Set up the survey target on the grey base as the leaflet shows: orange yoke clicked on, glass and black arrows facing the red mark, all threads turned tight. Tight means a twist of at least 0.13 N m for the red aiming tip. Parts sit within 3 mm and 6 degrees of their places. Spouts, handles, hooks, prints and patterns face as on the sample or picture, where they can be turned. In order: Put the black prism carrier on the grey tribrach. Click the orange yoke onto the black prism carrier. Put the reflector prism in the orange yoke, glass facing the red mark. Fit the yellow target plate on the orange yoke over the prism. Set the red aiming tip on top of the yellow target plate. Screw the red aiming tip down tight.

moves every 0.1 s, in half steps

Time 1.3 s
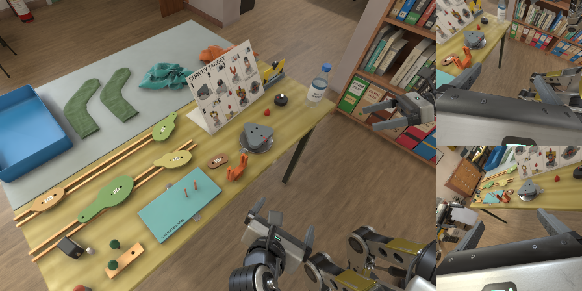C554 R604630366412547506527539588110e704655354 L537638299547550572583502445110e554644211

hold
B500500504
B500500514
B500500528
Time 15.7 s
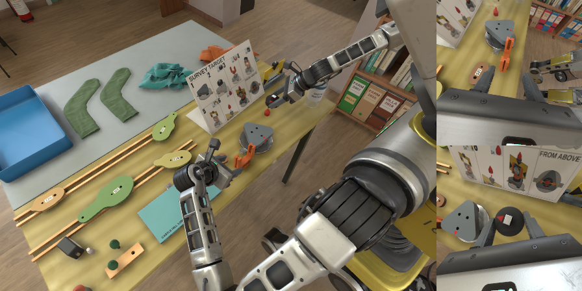C554 R550671426440579514523500597056e646593425 L509666350553563557573500432058e503644252

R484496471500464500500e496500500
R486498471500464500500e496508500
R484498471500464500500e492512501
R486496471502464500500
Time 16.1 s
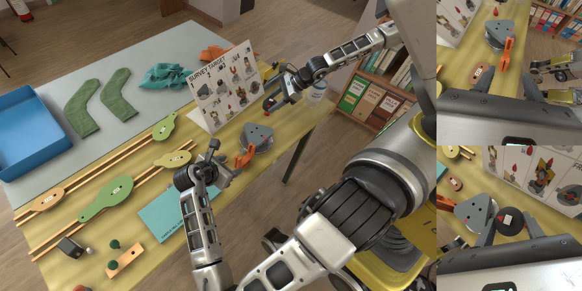C554 R547671420438579497496500600056e645594426 L509667350553563557573500432058e503645252

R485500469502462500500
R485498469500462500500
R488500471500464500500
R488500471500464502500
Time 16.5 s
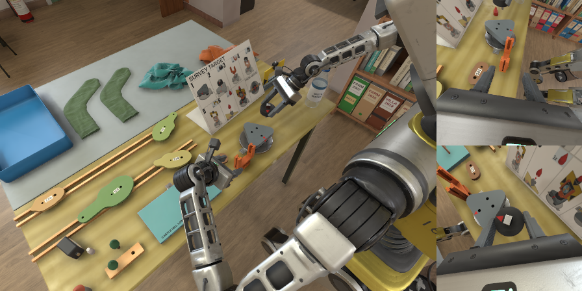C554 R544670413441579481468500595056e642596426 L509666350553563557573500432058e503645252

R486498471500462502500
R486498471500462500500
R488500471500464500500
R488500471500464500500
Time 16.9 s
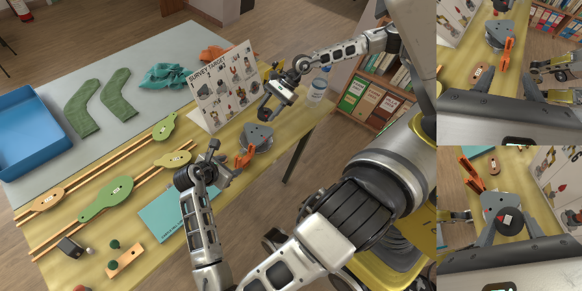C554 R541671407449578465443500582056e637602426 L509667350553563557573500432058e503645252

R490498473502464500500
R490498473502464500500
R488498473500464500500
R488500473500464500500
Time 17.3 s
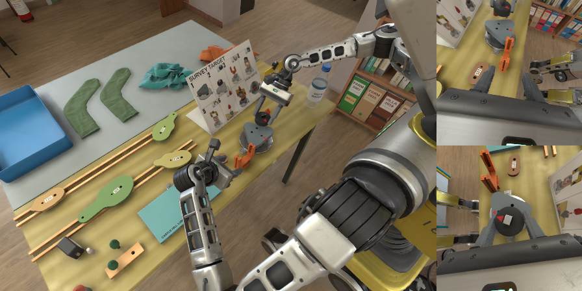C554 R538670401461579452422500563056e630606425 L509667350553563557573500432058e503645252

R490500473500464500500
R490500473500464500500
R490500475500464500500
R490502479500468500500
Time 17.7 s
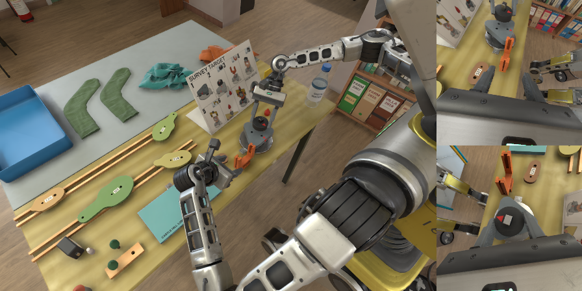C554 R536671395476579443408500539056e620608423 L509667350553563557573500432058e503645252

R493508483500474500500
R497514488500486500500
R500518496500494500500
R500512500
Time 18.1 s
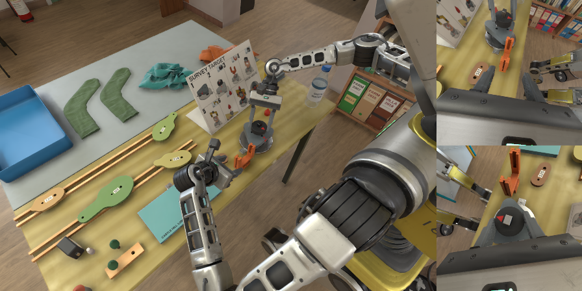C554 R535674393482579441405500530056e615611421 L509667350553563557573500432058e503645252

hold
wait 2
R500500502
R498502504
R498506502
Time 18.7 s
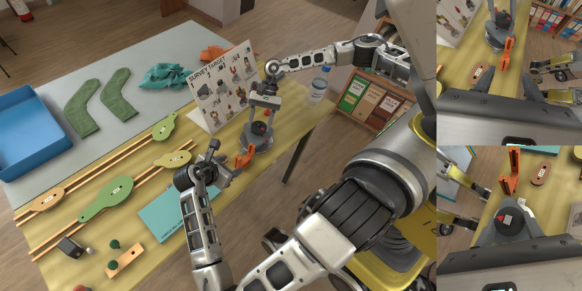C554 R535674393481579441405500530056e614611420 L509667350553563557573500432058e503645252

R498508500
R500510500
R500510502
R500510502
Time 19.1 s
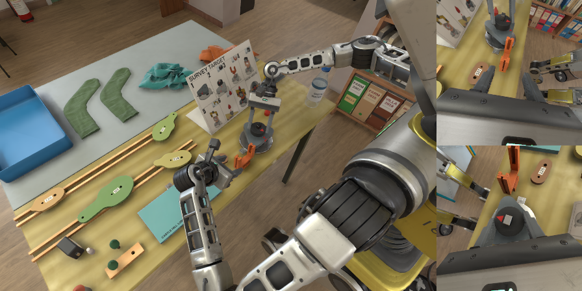C554 R535677393481579441405500530056e614613420 L509667350553563557573500432058e503645252

R500510500
R500510500
R500508500
hold
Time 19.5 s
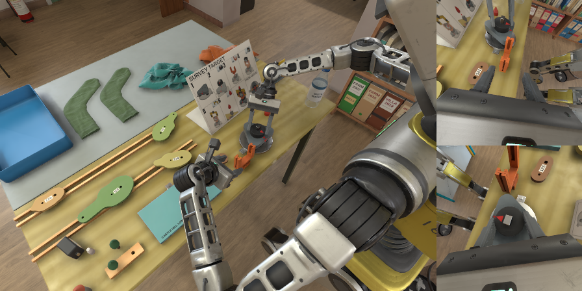C554 R535679393481579441405500530056e614614419 L509667350553563557573500432058e503645252

hold
R500504500500500500518
hold
R500502500
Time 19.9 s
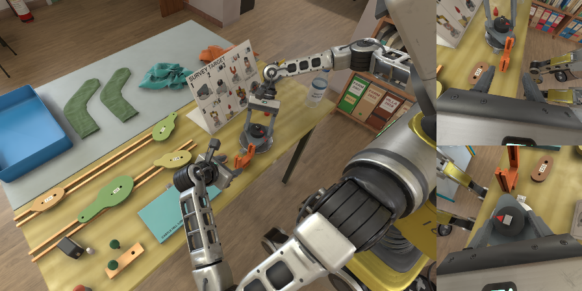C554 R535679393481578441405500530074e614614419 L509667350553563557573500432058e503645252

hold
R502494502 L502500506
R503486508 L507500513
R505470516500502500500 L516500529500502500500
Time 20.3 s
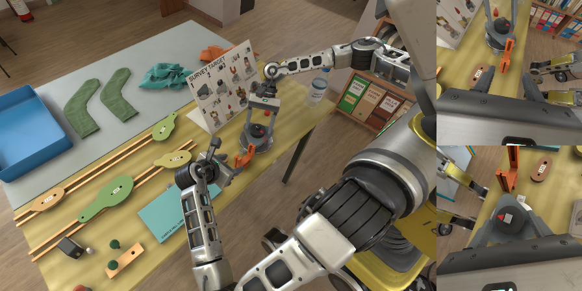C554 R535677394481579441405500530074e614613420 L510667352553563557573500431058e502645253

R508450525e513468511 L528502548500506500500
R511444537500508500500e523460514 L531514554500506500500
R514458545500520500500e535474515 L528536544500504500500
R514474547498528500500e545488512 L525552532500502500497
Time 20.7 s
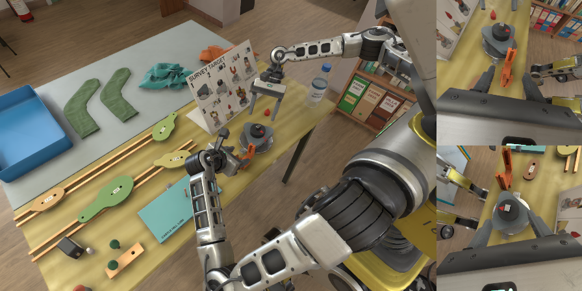C554 R538667403475579444408500540074e620607423 L517672363556563554570500429058e502650263

R512486547498534500500e545490512 L520560522
R512494547498536502500 L515558515500500500495
R514494547498536502500 L511546509
R514492549498536502500 L506532505500500502494
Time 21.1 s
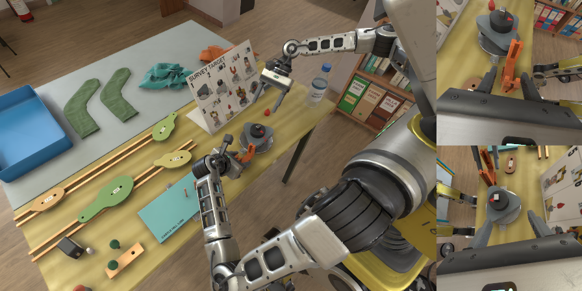C554 R541665414459577451423499564074e630605425 L520683366556563554570500428044e506655266

R514496547498536500500 L504526504
R512496547498536500497 L500520502
R512494549498536502500
R514494549498536502500
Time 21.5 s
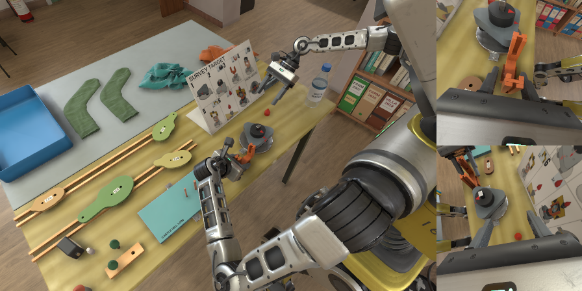C554 R543664424447576463444500583071e639604426 L520687366556563554570500428044e507656267

R516494549500536502500
R516494549500536502496
R516494551498534502500
R514496551498534502496
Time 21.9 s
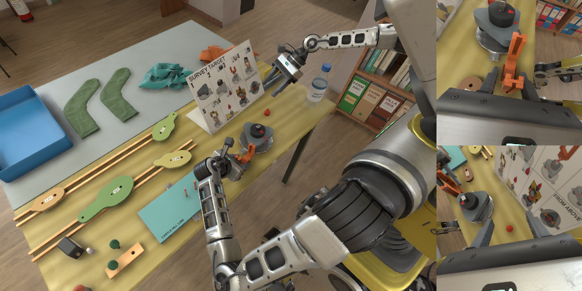C554 R547662436438575479468500595063e647602425 L520687366556563554570500428044e507656267

R516496551500536502500
R516494549500536502500e520476498
R516494549500536502500e514476499
R516494551500536502495
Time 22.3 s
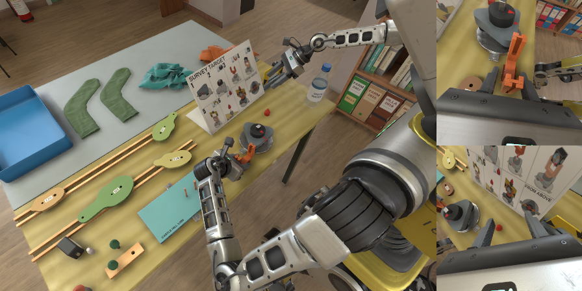C554 R551661447433574497495500600058e651598425 L520687366556563554570500428044e508656267

R518496551500536502500
R519494553500536502500
R518494551500536502500
R520494550500536500500
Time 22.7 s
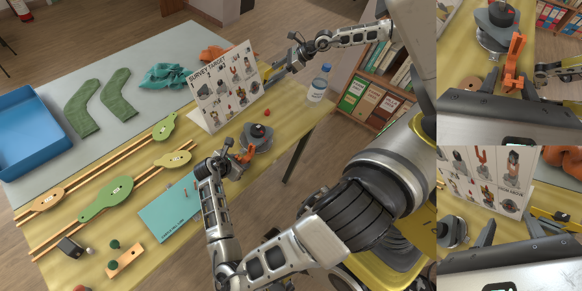C554 R555660458434573515523500597058e654594424 L520687366556563554570500428044e508656267

R520494550500536500500
R518494551500536502497e496488500
R520496550500538502497e500496500
R520494552502538502500
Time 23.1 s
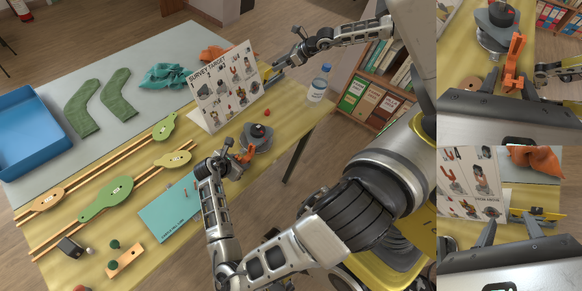C554 R559659469440573533549500587055e654591424 L520687366556563554570500428044e508656267

R520494550502536502500
R520494548500536502500
R520496544500534502500
R517496537502526502500
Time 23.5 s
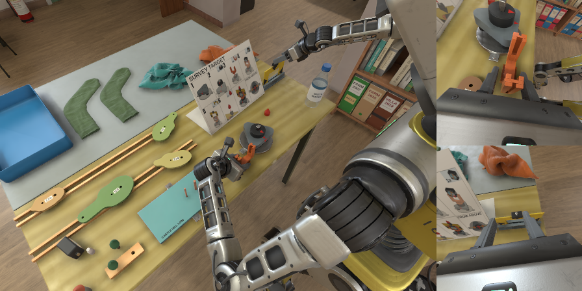C554 R564658479449571548569500572055e652591424 L520687366556563554570500428044e508656267

R512498525500518500500
R507498513500510500500
hold
hold
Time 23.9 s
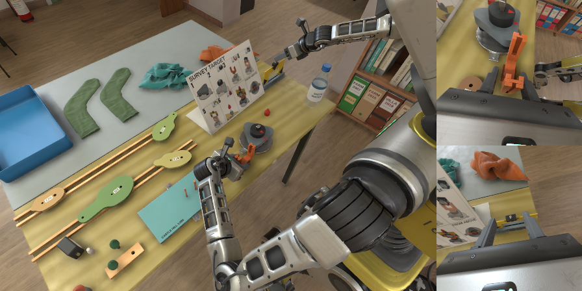C554 R565657482452571552574500568055e652592425 L520687366556563554570500428044e508656267

L500500500500500500460
L500500500500500500460
L500500500500500500460
hold
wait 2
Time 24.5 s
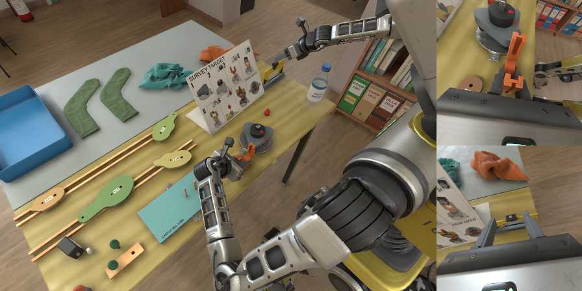C554 R565657482452571552573500568055e652592425 L520687366556563554570500428022e508656267

L500490500
L502476502
L505456508
L507438515
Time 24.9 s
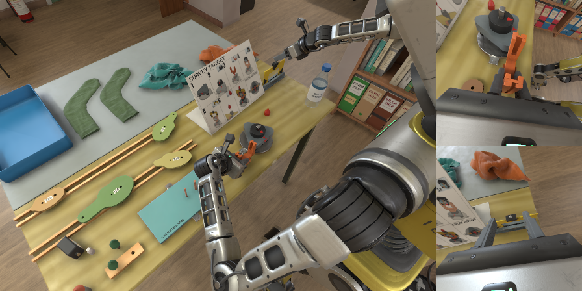C554 R565657482452571552573500568055e652592425 L521681367555563554570500428022e506655267

L512422525
L519414535500502498500e480496548
L524420544e485498563
L527432554
